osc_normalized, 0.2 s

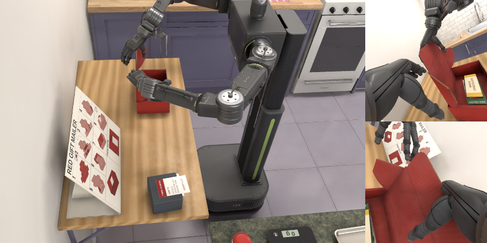R 566 -12 221, 9 -1 -100, 82 57 7, 81, tips 13 -11 103, 17 89 104, 3 89 105, -11 90 102, -23 86 87. L 544 155 219, 0 -46 -89, -45 79 -41, 81, tips 13 11 103, 18 -87 105, 3 -90 105, -11 -90 102, -24 -88 86. Base. Camera 564 1305 1200, -12 -68 -72, -99 12 5

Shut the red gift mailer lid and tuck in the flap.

[-0.096, 0.004, -0.060, -0.004, -0.225, 0.012, -0.99, 0.000, 0.000, 0.000, 0.000, 0.000, 0.000, 0.000, 0.000, 0.000, 0.000, 0.000, 0.000, 0.000, 0.000, 0.000, 0.041, -0.016, -0.056, -0.023, 0.027, 0.006, -1.00, 0.000, 0.000, 0.000, 0.000, 0.000, 0.000, 0.000, 0.000, 0.000, 0.000, 0.000, 0.000, 0.000, 0.000, 0.000, 0.000, 0.000, 0.000]
